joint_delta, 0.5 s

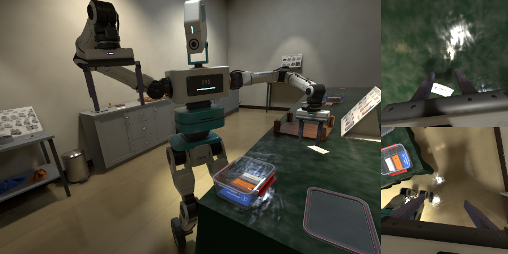R joints -3 119 27 100 -56 105 -157, 347 -413 378, 0 0 -100, 0 -100 0, 128. L joints 104 80 -116 104 90 -77 -45, 399 444 72, 0 0 -100, -93 -36 0, 63. Torso joints 325. Base. Camera 970 -407 464, -89 33 -30, 37 93 -8

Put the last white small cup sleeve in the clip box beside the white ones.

L470571528354511500508500 B500500500
